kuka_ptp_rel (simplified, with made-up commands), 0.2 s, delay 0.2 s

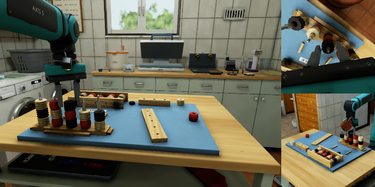R joints -6 -15 110 0 85 -36, 499 46 1000, 0 0 -100, -67 74 0, 42. Camera -37 -218 1180, 96 6 -26, 6 -100 0

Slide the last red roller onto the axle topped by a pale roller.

PTP_REL {A1 0.00, A2 0.01, A3 -1.57, A4 0.00, A5 1.56, A6 0.00}
GRIP(50.4)
